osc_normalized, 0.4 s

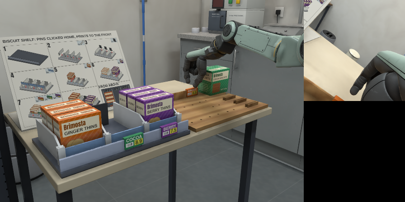R 756 123 873, 22 8 -97, 90 36 24, 8, tips 19 37 148, 21 76 150, 7 52 90, -13 48 80. Base. Camera -266 564 1151, 92 -25 -31, -26 -96 -1

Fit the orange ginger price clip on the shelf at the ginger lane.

[-0.003, 0.002, -0.007, 0.000, 0.000, 0.000, 0.86, 0.000, 0.000, 0.000, 0.000, 0.000, 0.000, 0.000, 0.000, 0.000, 0.000, 0.000, 0.000, 0.000, 0.000, 0.000]
